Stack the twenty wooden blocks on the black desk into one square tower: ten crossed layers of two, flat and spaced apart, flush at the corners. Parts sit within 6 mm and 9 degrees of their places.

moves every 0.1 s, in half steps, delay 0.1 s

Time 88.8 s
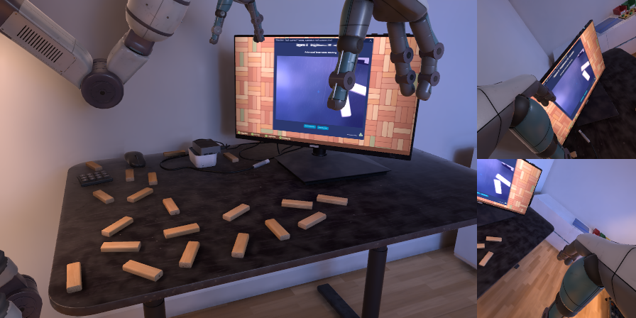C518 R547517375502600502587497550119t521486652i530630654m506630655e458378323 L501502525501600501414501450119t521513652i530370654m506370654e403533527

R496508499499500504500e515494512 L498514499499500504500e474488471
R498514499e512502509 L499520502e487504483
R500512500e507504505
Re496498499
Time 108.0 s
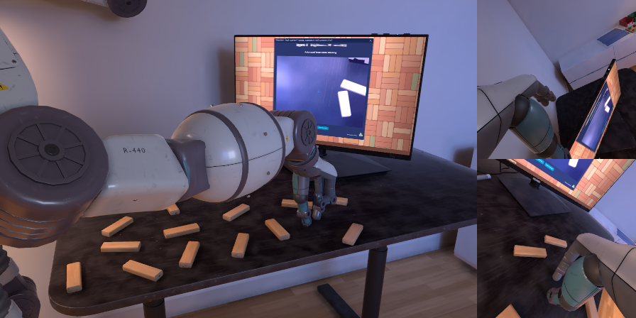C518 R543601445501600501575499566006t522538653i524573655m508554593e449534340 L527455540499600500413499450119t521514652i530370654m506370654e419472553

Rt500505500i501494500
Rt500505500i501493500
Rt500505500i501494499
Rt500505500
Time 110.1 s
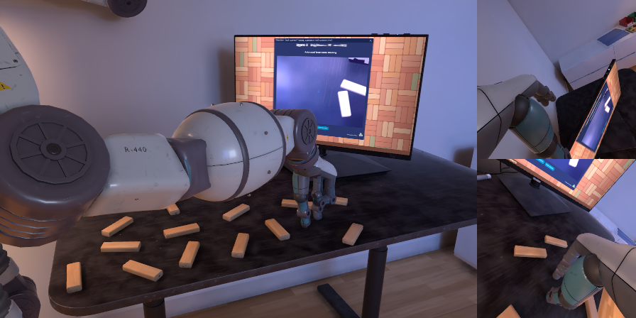C518 R542600445500600500575500566037t521518656i522596659m508554592e449534341 L527455540499600500413499450119t521514652i530370654m506370654e419472553

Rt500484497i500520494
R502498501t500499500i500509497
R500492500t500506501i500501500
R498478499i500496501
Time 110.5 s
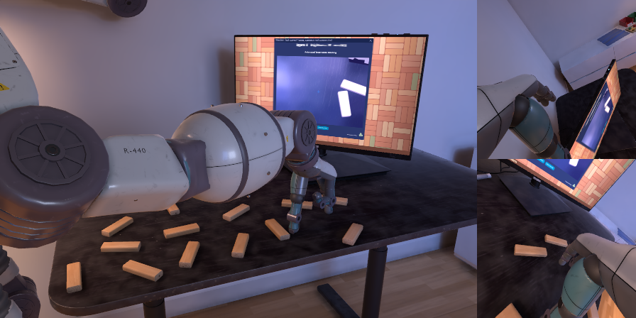C518 R543600445500600500575499566072t521496653i521621653m508554592e449534340 L527455540500600500413499450119t521514652i530370654m506370654e419472553

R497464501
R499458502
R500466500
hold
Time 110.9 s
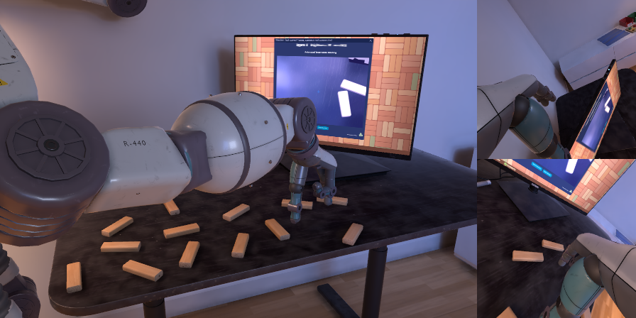C518 R542593445501600500575499566067t521499653i521617654m508554592e450532339 L527455540500600500413499450119t521514652i530370654m506370654e419472553

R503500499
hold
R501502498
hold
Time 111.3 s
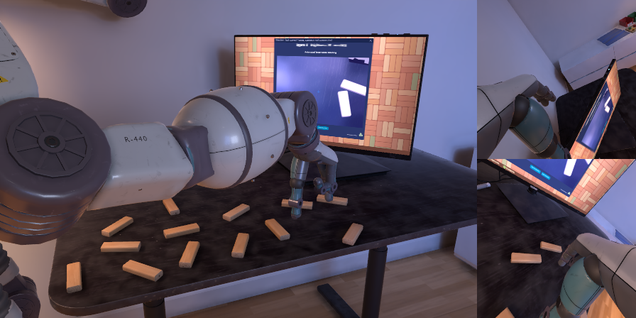C518 R543592445500600500575499566067t521499653i521617654m508554592e450532339 L527455540499600500413499450119t521514652i530370654m506370654e419472553

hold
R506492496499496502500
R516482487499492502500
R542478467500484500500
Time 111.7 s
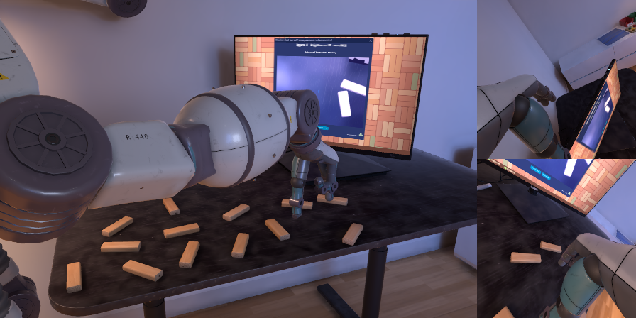C518 R545590443500600500572500569067t521499653i521617654m508554592e452530338 L527455540500600500413499450119t521514652i530370654m506370654e419472553

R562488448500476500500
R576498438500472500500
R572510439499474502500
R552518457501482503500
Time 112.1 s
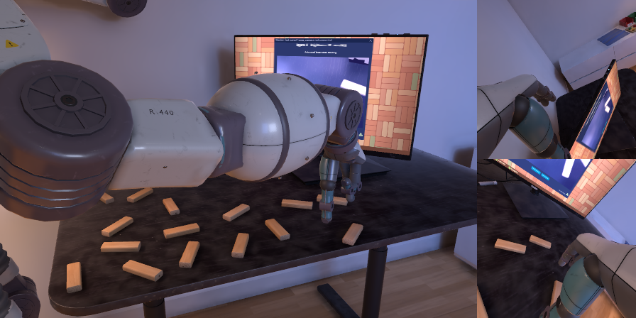C518 R558590432500600499560500580067t521499653i521617654m508554592e460522335 L527455539499600500413499450119t521514652i530370654m506370654e419472553

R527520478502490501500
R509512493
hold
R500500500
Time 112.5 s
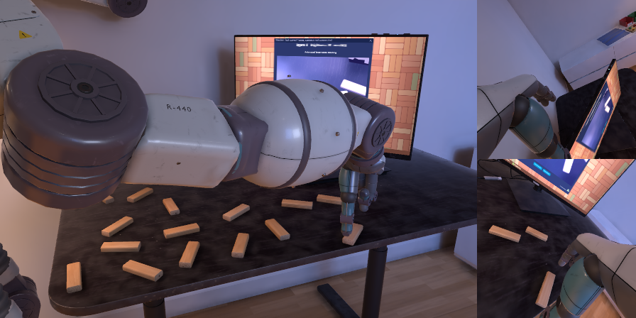C518 R562592429500600500556500583067t521499653i521617654m508554592e461521337 L527455540500600500413499450119t521514652i530370654m506370654e419472553

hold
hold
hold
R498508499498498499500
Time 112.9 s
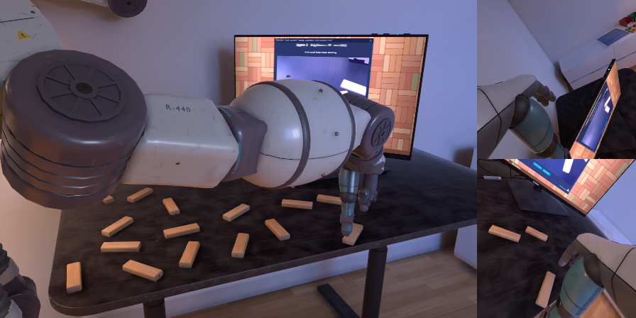C518 R562592429500600500556500583067t521499653i521617654m508554592e461521337 L527455540499600500413499450119t521514652i530370654m506370654e419472553

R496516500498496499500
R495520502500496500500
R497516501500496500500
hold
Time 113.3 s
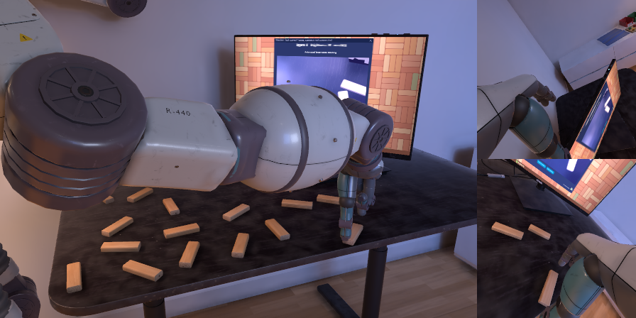C518 R561596429500600500554500584067t521499653i521617654m508554592e461522338 L527455540499600500413499450119t521514652i530370654m506370654e419472553

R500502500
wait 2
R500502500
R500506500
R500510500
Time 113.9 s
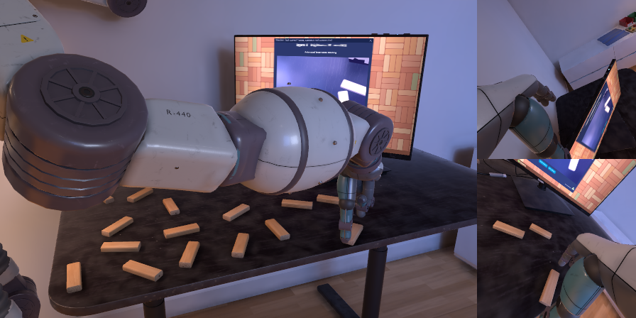C518 R561596429500600499553500585067t521499653i521617654m508554592e461522338 L527455540499600500413499450119t521514652i530370654m506370654e419472553

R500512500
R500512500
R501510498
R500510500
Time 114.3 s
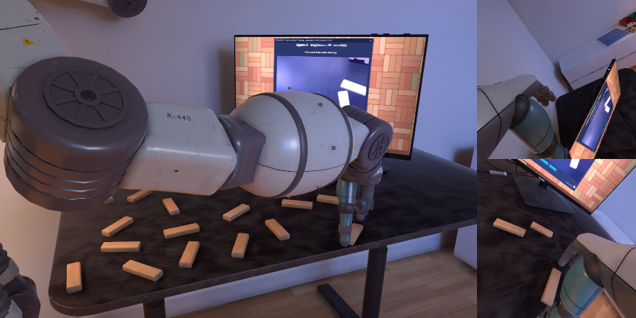C518 R561599429500600499553500585067t521499653i521617654m508554592e461523339 L527455540499600500413499450119t521514652i530370654m506370654e419472553

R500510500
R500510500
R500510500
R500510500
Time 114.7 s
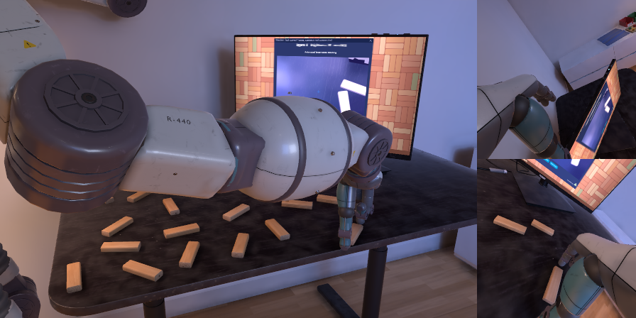C518 R561601429500600499553500585067t521499653i521617654m508554592e461524340 L527455540499600500413499450119t521514652i530370654m506370654e419472553

R500512500
R500500500
hold
Ri500500501
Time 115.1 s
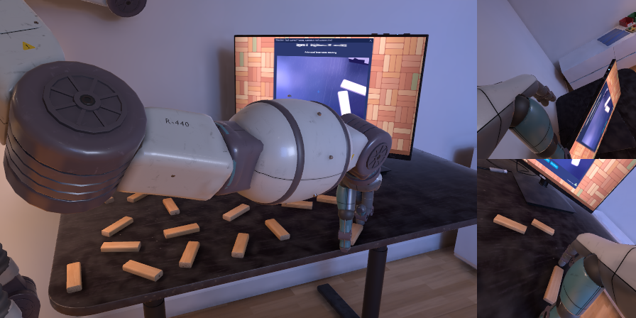C518 R561601429500600500553500585066t521499653i521617654m508554592e460524340 L527455540499600499413499450119t521514652i530370654m506370654e419472553

hold
hold
hold
Rt500503500i500499500
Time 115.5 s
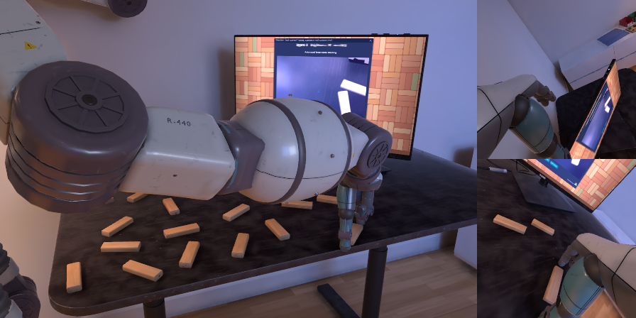C518 R561601429500600500553500585067t521499653i521617655m508554592e460524340 L527455540499600500413499450119t521514652i530370654m506370654e419472553

Rt500506500i500497500
hold
Rt500505500i500496500
Rt500505500i500496500
Rt500505500
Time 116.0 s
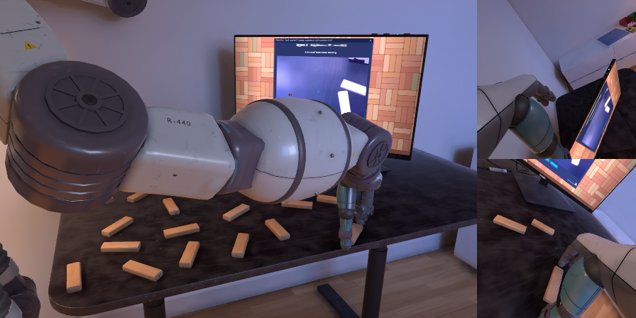C518 R561601429500600500553500585056t522508653i521614655m508554592e460524340 L527455540499600500413499450119t521514652i530370654m506370654e419472553

Rt500505500i501496500
Rt500505500i501496500
Rt500504500i501495500
Rt500504500i500495500
Rt500504500i500494500
Rt500504500i500494500
Ri500494500
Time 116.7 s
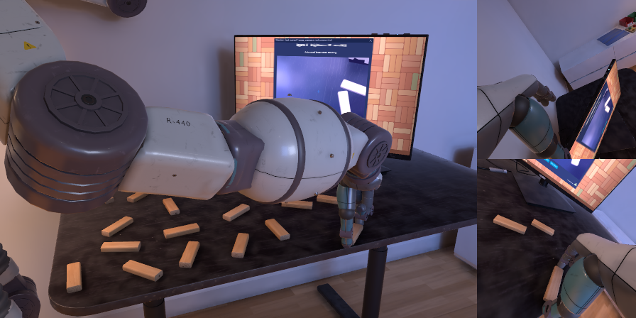C518 R561601429500600500553500585046t522515653i521608654m508554592e460524340 L527455540499600500413499450119t521514652i530370654m506370654e419472553

Rt500501500i500497500
Rt500504500i500494501m500500499
Rt500508500i501491501m500499496
Rt500509499i501490500
Ri501490500m500500496
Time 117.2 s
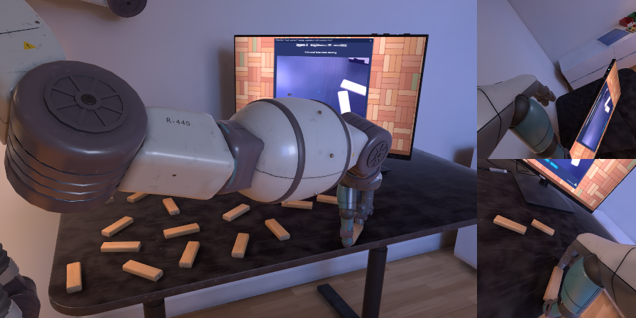C518 R561601429500600500553500585044t521516653i521607655m508553589e460524340 L527455540499600500413499450119t521514652i530370654m506370654e419472553

Ri501489500m500500496
Rm500500496
Rm500500496
R498500499m501500496
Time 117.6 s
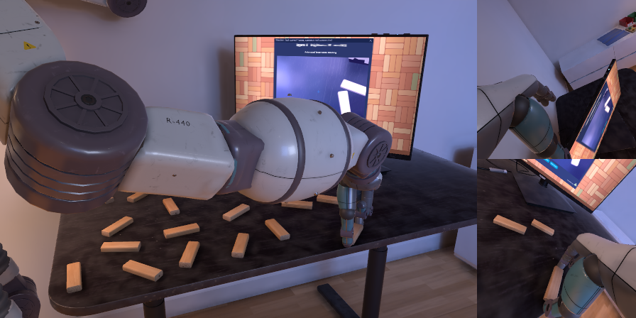C518 R561601429500600500553500585044t521516653i521607655m508553585e460524340 L527455540499600500413499450119t521514652i530370654m506370654e419472553

R498488499
R492474504500498500500i501490500m500500497
R474464514500490500500
R444468526499482502500t501509500m500501498
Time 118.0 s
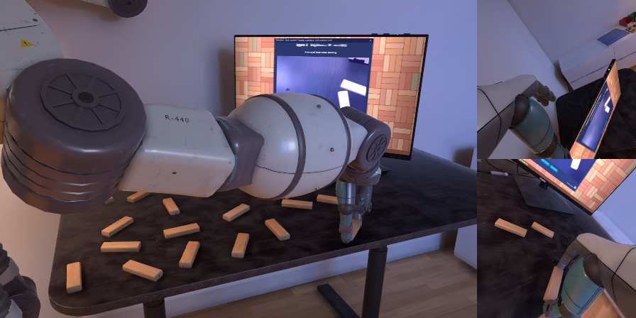C518 R559596430501600500551500586044t521515653i521606655m509554581e460523337 L527455540499600500413499450119t521514652i530370654m506370654e419472553

R413476538499474502500
R392482550501468503500
R383488553501464503500m500502499
R381490552501464503500
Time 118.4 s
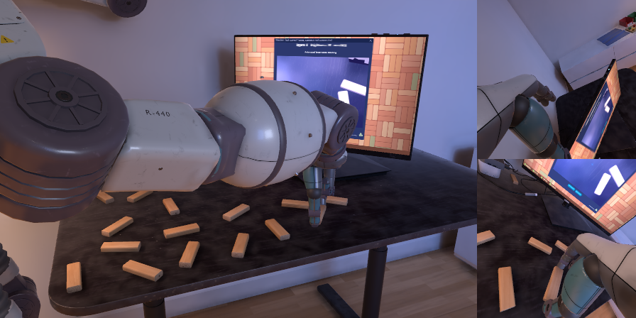C518 R538592440501600500531500595045t522515653i521606655m509555579e457523332 L527455540499600499413499450119t521514652i530370654m506370654e419472553

R378494553501462503500
R380496554501462503500
R379500556501464503500
R379500556501464503500
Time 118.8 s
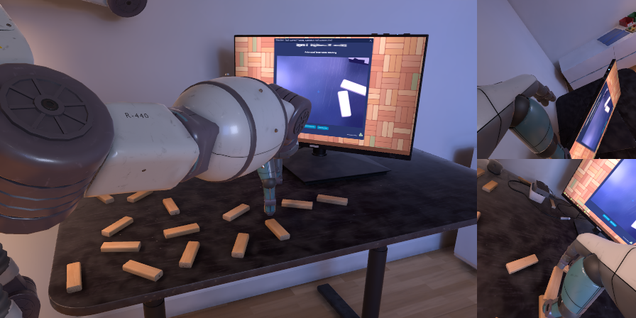C518 R513591451501600500505500600046t522515653i521606655m509556579e454524330 L527455540499600500413499450119t521514652i530370654m506370654e419472553

R379502556501462503500
R382506554499462502500
R383510553499464502500
R390512551500466504500
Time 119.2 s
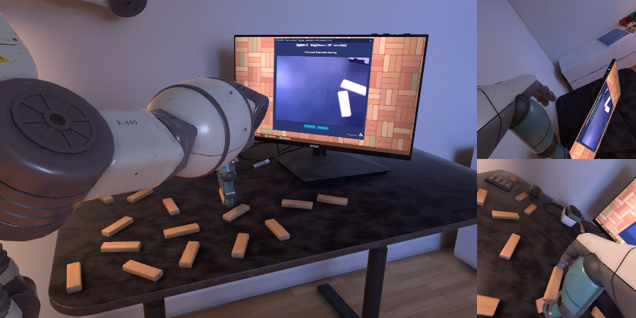C518 R487592463501600500478500598046t522515653i521606655m509556579e452528334 L527455540499600500413499450119t521514652i530370654m506370654e419472553

R405516544501470503500
R428518533499476502500
R454520521499486502500
R477516511501494503500
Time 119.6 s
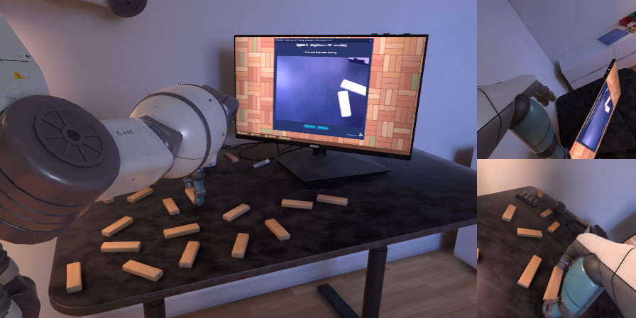C518 R472595470501600500462500592046t522515653i521606655m509556579e451532340 L527455540499600500413499450119t521514652i530370654m506370654e419472553

hold
R497502501
hold
hold
R502502501
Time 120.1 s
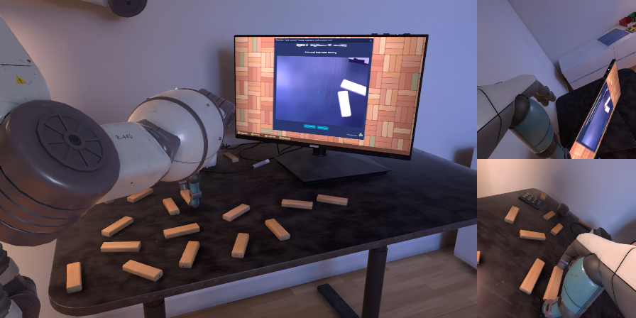C518 R470596471500600501461499592046t522515653i521606655m509556579e451533341 L527455540499600500413499450119t521514652i530370654m506370654e419472553

R501506503
R502508505
R502510505
R503510503
